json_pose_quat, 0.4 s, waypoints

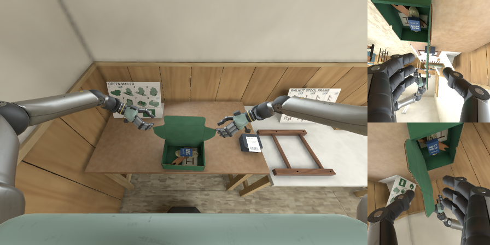R 557 -203 1062, 2 77 -64, -97 18 18, 48, tips 0 -34 145, 23 32 146, 0 32 147, -23 31 147. L 605 193 1062, -4 -82 -58, 100 -4 -1, 49, tips 0 34 145, 23 -32 146, 0 -32 147, -23 -32 146. Base. Head 0 52. Camera 132 0 1648, 62 0 -79, 0 -100 0
{"right": {"position": [0.557, -0.203, 1.062], "rotation": [0.267, -0.550, 0.720, 0.328], "gripper": 0.048, "thumb": [0.000, -0.034, 0.145], "index": [0.023, 0.032, 0.146], "middle": [0.000, 0.032, 0.147], "ring": [-0.023, 0.031, 0.147]}, "left": {"position": [0.605, 0.193, 1.062], "rotation": [0.316, 0.641, 0.615, -0.334], "gripper": 0.049, "thumb": [0.000, 0.034, 0.145], "index": [0.023, -0.032, 0.146], "middle": [0.000, -0.032, 0.147], "ring": [-0.023, -0.032, 0.146]}, "base": [0.000, 0.000, 0.000], "head": [0.002, 0.900]}

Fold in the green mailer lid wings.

{"right": {"position": [0.583, -0.181, 1.062], "rotation": [0.329, -0.611, 0.643, 0.325], "gripper": 0.049, "index": [0.023, 0.033, 0.146], "ring": [-0.023, 0.032, 0.147]}, "left": {"position": [0.605, 0.193, 1.061], "middle": [0.000, -0.032, 0.146], "ring": [-0.023, -0.033, 0.146]}, "head": [0.002, 0.898]}
